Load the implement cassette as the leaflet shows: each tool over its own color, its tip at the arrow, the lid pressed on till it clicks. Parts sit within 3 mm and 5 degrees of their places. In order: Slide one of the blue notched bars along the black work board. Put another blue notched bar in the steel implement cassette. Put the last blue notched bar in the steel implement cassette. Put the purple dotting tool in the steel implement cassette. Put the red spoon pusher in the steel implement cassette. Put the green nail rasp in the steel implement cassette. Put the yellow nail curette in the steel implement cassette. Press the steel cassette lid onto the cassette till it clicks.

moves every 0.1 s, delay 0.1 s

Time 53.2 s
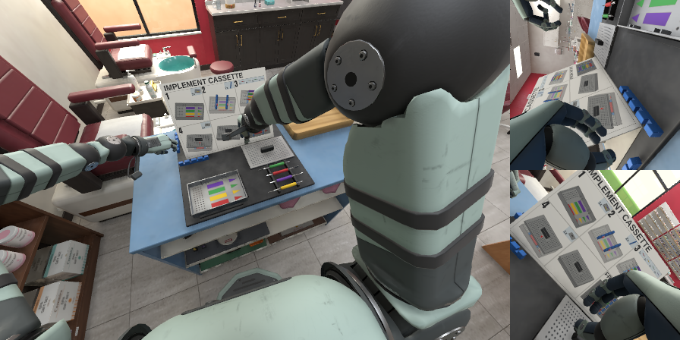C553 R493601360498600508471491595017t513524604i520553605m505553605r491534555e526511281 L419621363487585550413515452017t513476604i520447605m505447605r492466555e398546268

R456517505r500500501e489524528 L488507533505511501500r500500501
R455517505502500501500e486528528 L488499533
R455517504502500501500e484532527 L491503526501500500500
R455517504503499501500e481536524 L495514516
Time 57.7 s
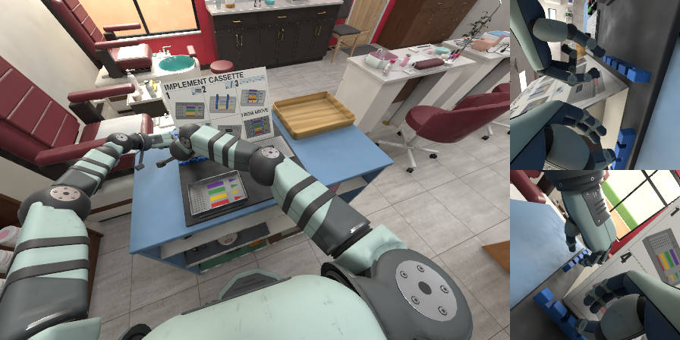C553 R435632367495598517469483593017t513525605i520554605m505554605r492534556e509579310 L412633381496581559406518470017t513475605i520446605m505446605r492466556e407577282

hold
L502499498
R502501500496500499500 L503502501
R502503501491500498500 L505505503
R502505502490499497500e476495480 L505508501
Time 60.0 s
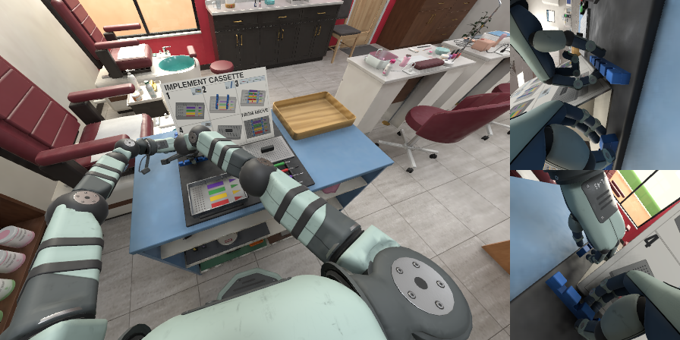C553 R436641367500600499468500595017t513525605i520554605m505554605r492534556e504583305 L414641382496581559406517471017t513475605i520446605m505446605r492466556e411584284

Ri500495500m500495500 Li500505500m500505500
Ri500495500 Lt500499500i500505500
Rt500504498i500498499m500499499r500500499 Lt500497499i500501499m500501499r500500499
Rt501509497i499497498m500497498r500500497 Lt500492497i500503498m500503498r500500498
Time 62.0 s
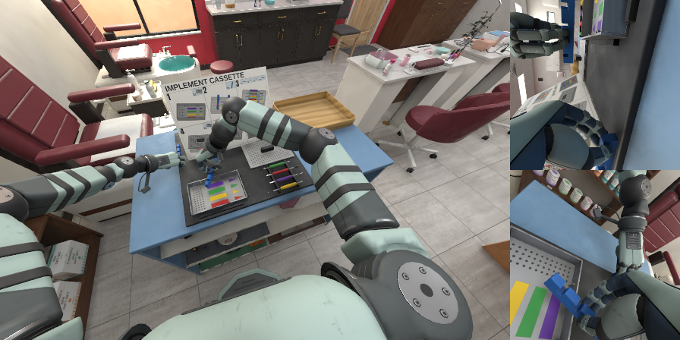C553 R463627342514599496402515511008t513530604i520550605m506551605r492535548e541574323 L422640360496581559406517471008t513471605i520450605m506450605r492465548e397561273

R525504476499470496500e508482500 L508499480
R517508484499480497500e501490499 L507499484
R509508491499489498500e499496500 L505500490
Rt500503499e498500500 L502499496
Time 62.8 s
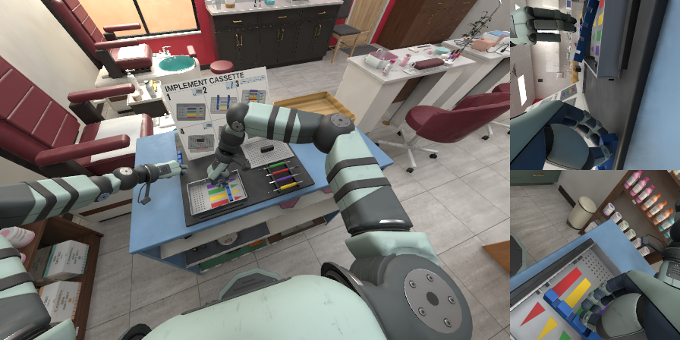C553 R474630332522598503409521464001t513534604i520547605m505548605r492534553e546566324 L426640351496581559406517471008t513471605i520450605m506450605r492464547e395556269

Rt500492500i500507500m500506500r500500501 Lt500497499i500501499m500501499
Rt500488500i500511500m500510500 Lt500501500i500499500m500499500
hold
Lt500501500i500499500m500499500
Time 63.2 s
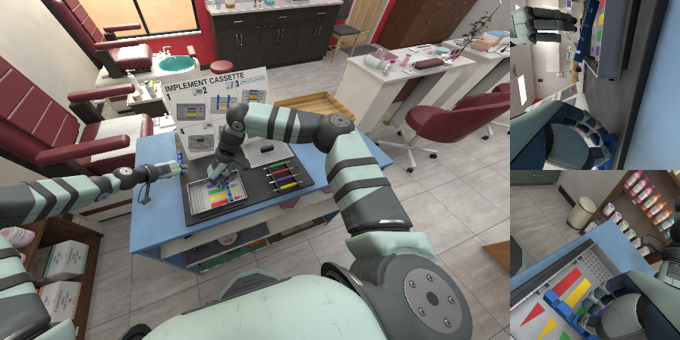C553 R474630332522598503409521464006t513531605i520549605m505550605r492534555e546566324 L426640351496581559406517471009t513471605i520450605m506449605r492464547e395556269

Lt500501500i500499500m500499500
Lt500502500i500497500m500498500
Lt500506500i500495500m500495500r500501502
Lt500505500r500501504
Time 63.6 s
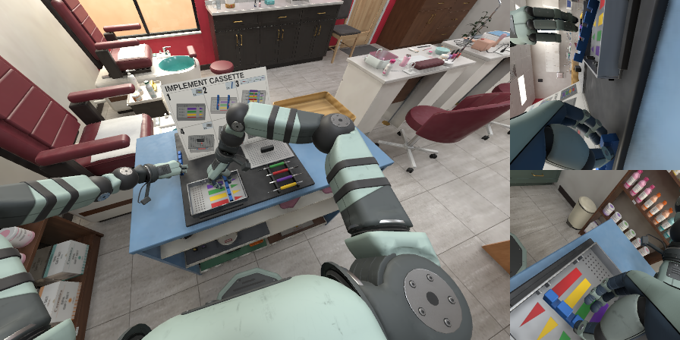C553 R474630332522598503409521464021t513523605i520556605m505556605r492534555e546566324 L426640351496581559406517471012t513473605i520448605m506448605r492464547e395556269

Lr500502505
Lr500501505
Lr500501504
Lr500500503
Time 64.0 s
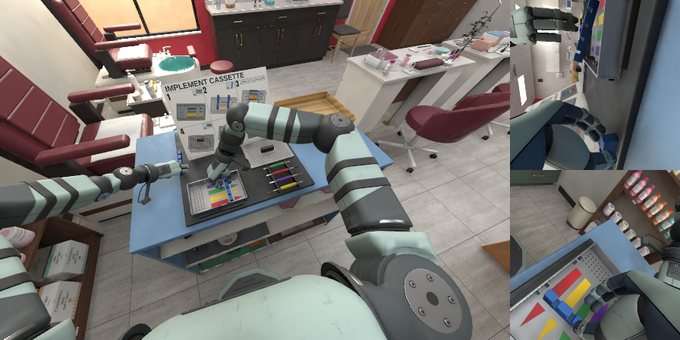C553 R474630332522598503409521464021t513523605i520556605m505556605r492534555e546566324 L426640351496581559406517471021t513478605i520444605m506443605r492466552e395556269

R502499499502500503500 L500498503496500501500
R503500500505500507500 L499497509491501501500
R504501501506500509500 L498497515486502501500
R505501501507500510500 L497498518483502501500
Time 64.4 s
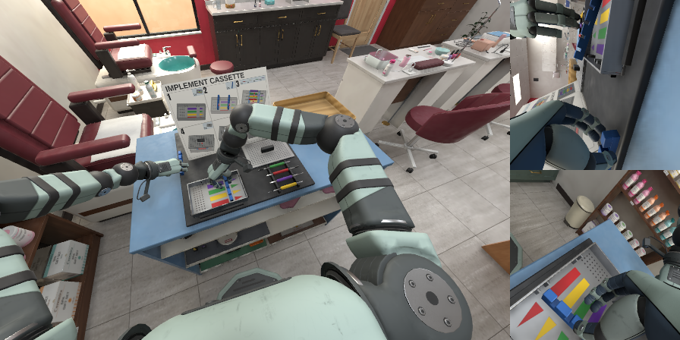C553 R474631332517598506408518465021t513523605i520556605m505556605r492534555e550567324 L426640353496584554406515470022t513478605i520444605m506443605r492466555e397555271

R504501500508500511500 L497499518482501501500
R503502500508500511500 L497499518483501502500
R502505501506500509500 L497500516485501502500
R502509501505500507500 L497501513487500501500
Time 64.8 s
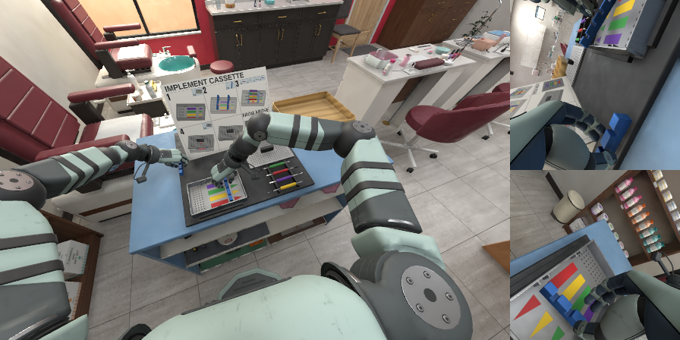C553 R475632333501598517406507466021t513523605i520556605m505556605r492534555e561571324 L423640361496595530405505470022t513478605i520444605m506443605r492466555e405560280

R501511501503500505500 L498500507492499501500
R500511502
R500508501 L500498498500500500500
hold
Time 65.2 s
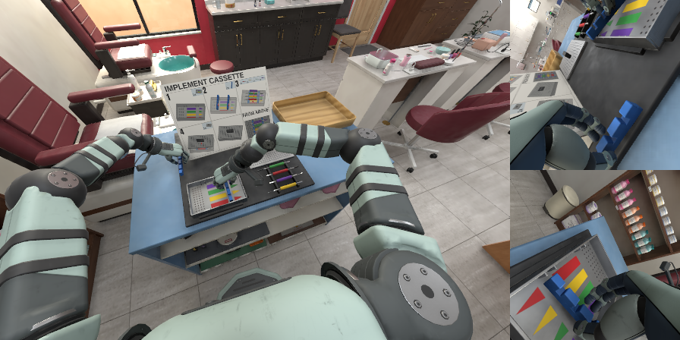C553 R475636334494597522406502467021t513523605i520556605m505556605r492534555e565576323 L422641364494598517405500469022t513478605i520444605m506443605r492466555e411567285

L501499498
hold
hold
hold
R500499499 L500499499
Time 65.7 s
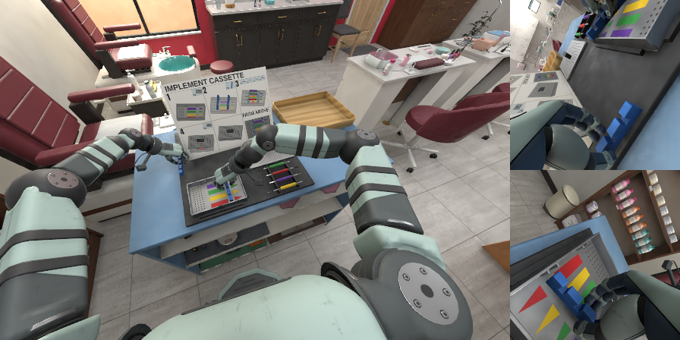C553 R475637334494597522406502467021t513523605i520556605m505556605r492534555e565576323 L422641364495598517405500470022t513478605i520444605m506443605r492466555e411567285

R498499499
R498500500 L500500499
hold
hold
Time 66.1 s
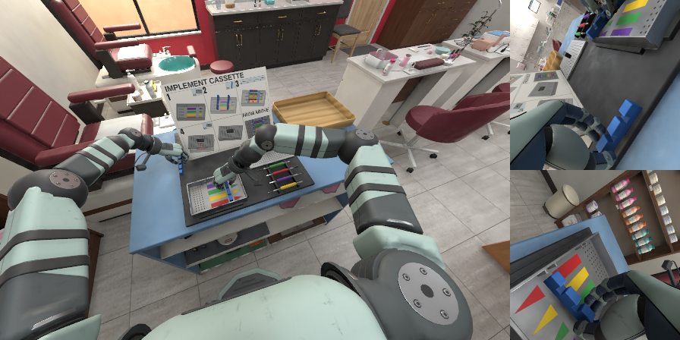C553 R474637335494597522406502467021t513523605i520556605m505556605r492534555e564576323 L422641365495598517405500470022t513478605i520444605m506443605r492466555e411567285

R501499498
Rt500503500i500499500m500498500 Lt500497500i500501500m500502500
Rt500506500i500495500m500495500 Lt500494500i500504500m500505500
Rm500495500
Rt500505500i500495500m500495500 Lt500494500i500504500m500505500
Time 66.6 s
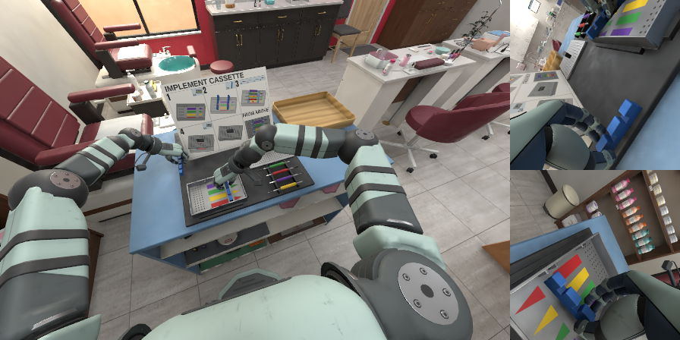C553 R474637334494597522406502467019t513524605i520556605m505555605r492534555e564576323 L422641365495598517405500470020t513477605i520444605m506444605r492466555e411567285

Rt500505500i500495500m500495500 Lt500495500i500504500m500505500
Rt500501500i500495500m500497500 Lt500495500i500504500m500505500
Rm500500499 Lt500500499i500504500m499500500
Rt500506498i500499499m500497498 L501499498t500496499i500501500m499502499
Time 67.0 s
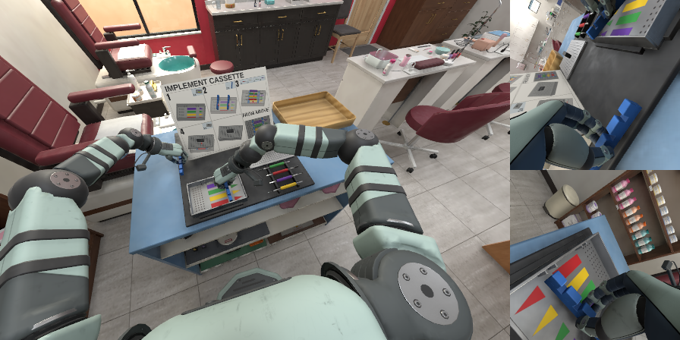C553 R474637335494597522406502467010t513528605i520550606m506550606r492534555e565576323 L422641365495598517405500470010t513472605i520449605m506449606r492466555e411567285

Rt501512497i499498499m499496498r500500498 Lt500491497i499501499m499503498r500500499
Rt501515495i499496498m499494498 Lt501486496i499503499m500506498r500500497
R500498499t501513496r500500497 L501498498t501486495i499505498m500507497
R500493499500500499500i499494498m500493498 L501490498t501487496
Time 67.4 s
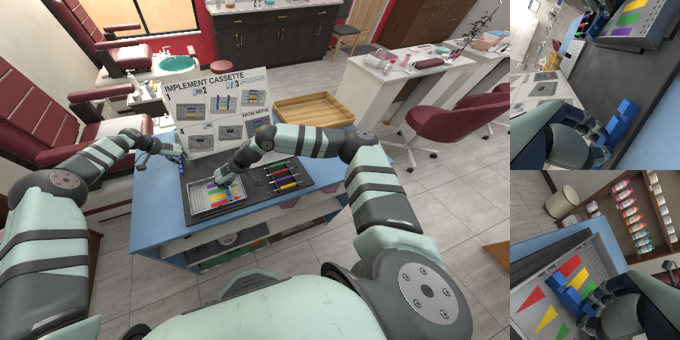C553 R474637335494597522406502467008t513530605i520550606m505550605r492534554e564576323 L422641365495598517405500470008t513470605i520449605m505450605r492466554e411567285

R500488498498500497500m500493497r500500498e492495502 L501481497t501488496i499506498r500500498
R500488497495500494500r500500498 L502473494r500500498
R500492496493501490500 L504471488499500501500r500500498
R499494496492501488500r500500498 L507477476498500503500
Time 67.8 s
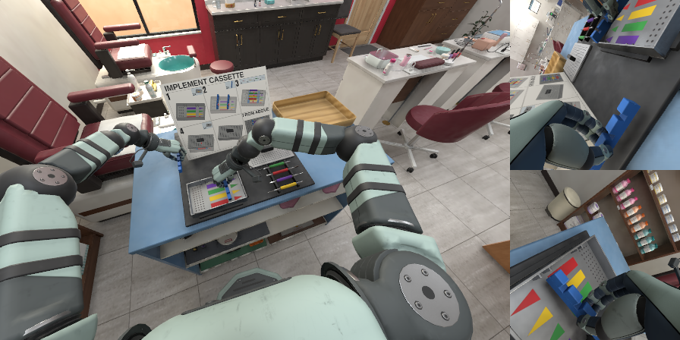C553 R474633334499598518406505467007t513530605i520550605m505550606r492534552e561573323 L422634364495598517405500470007t513470605i520450605m506450605r492466551e410561283

R499497496491501488500 L511487462497499504500r500500498
R500498496492501489500r500500498 L513493454497499505500
R500498497494501491500 L515497451497499505500e498464479
R500498498496501494500 L516499450496499505500r500499498e499470480
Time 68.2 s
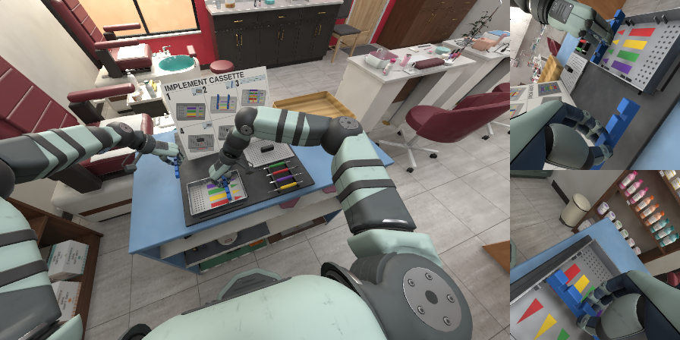C553 R474632332517598505407518467007t513530605i520550605m505550605r492534550e550567324 L426627349488598513405493469007t513470605i520450605m506450605r492466549e409541275

Rr500501499 L515500451495499505500
R502500499 L515499453496499505500
L514499456497499505500
L511499466497499504500r500499499
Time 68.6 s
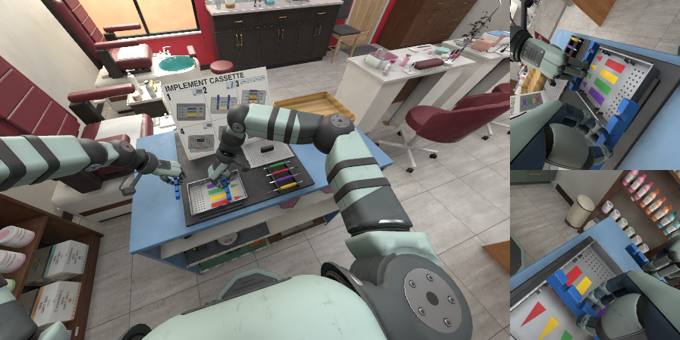C553 R474632332522597502408521467007t513530605i520550605m505550605r492535548e547566324 L432627328481598508407484467007t513470605i520450605m506450605r492465547e410528266

Rr500501499 L507499477
L504500488499500501500
hold
L501499500499500500500
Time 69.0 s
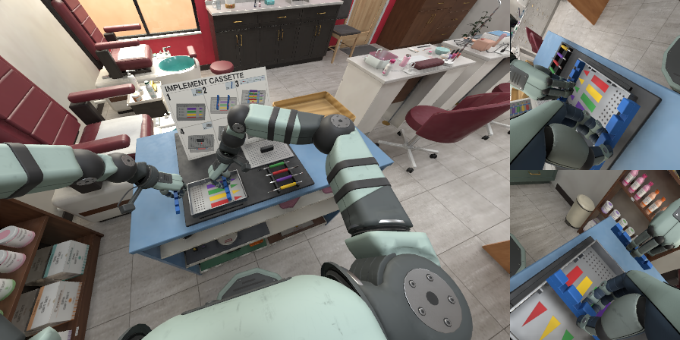C553 R474632332522598502408521467007t513530605i520550605m505550605r492536547e546566324 L435627317477597505408479467007t513470605i520450605m506450605r492464547e411523262

hold
hold
hold
hold
hold
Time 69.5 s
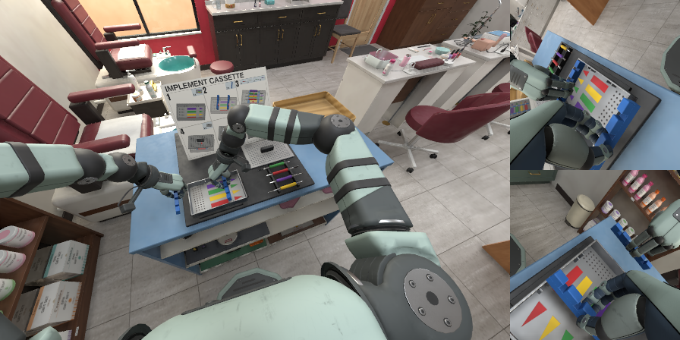C553 R474632332522598502408521467007t513530605i520550605m505550605r492536547e546566324 L435627317477597504408479467007t513470605i520450605m506450605r492464547e411523262

hold
L501500500
hold
L501499499
hold
R501500499501499501500
R502501499501498503500
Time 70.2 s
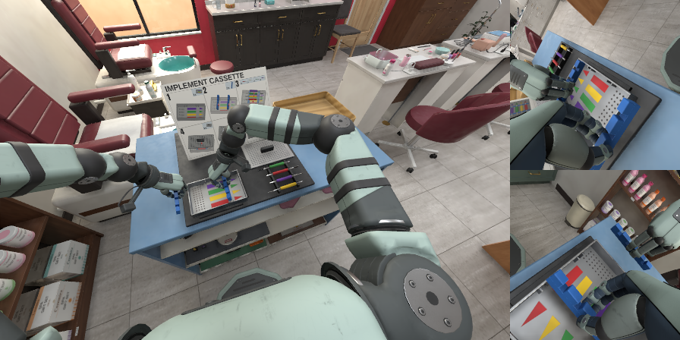C553 R474632332522598502408521467007t513530605i520550605m505550605r492536547e546566324 L435627317477597504408479467007t513470605i520450605m506450605r492464547e411524262

R503501500501498503500
R502502500
R501503499
R500503498
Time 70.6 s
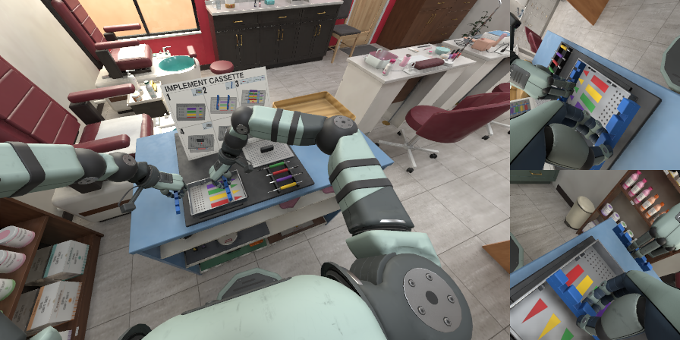C553 R475633333519598503408519465007t513530605i520550605m505550605r492536547e548567324 L435627317477597504408479467007t513470605i520450605m506450605r492464547e411524262

R500503499
R500502501
R500501502 Lt500489496i499506498
R500502501501500500500
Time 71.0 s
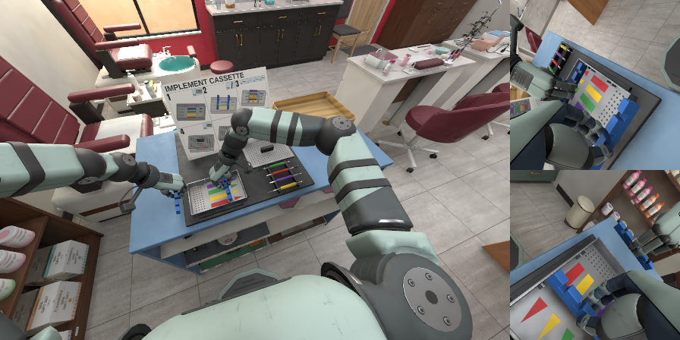C553 R474634333519598503408519465007t513530605i520550605m505549605r492536547e548568324 L435627317477597504408479467007t513470605i520450605m506450605r492464547e411524262

R501504499502500501500
R501505498503500501500
R501504498503500501500
R502502498502500501500t499512496i499493498m500495498
